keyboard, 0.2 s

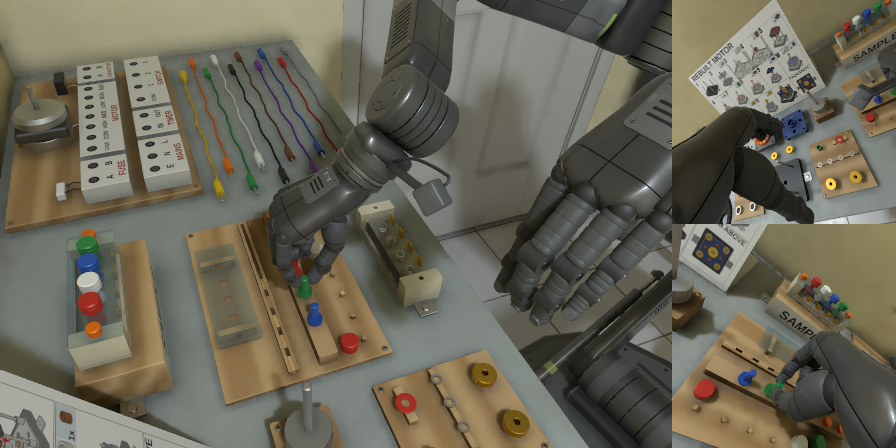R -27 460 415, -7 100 -2, -95 -7 -30, 0, tips 15 37 124, 16 57 125, 7 44 68, -10 41 60, -21 40 55. L 178 277 275, 0 100 0, 86 0 51, 96, tips 15 12 123, 21 -106 124, 4 -106 125, -13 -107 122, -28 -104 102. Camera 517, 1 67 74, 100 -2 0

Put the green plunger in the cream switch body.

R> d5 r9 w6 middle 0 0 -1 little 0 1 -1
